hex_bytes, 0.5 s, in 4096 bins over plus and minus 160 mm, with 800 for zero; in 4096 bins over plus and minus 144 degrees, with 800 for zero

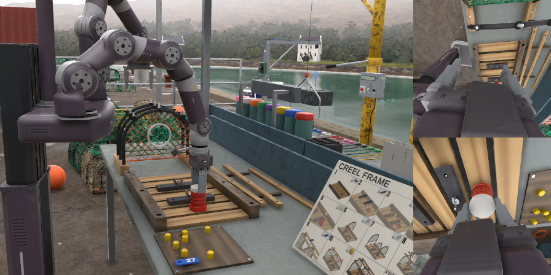R -18 492 1432, -1 100 0, 36 0 -93, 56. L -291 173 1837, 0 100 0, 99 0 10, 94. Base. Camera 591, 0 21 98, 100 -2 0

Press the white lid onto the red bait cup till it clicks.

7EC7FC8797FF8007F98167FF7F97FE800800800000800800800
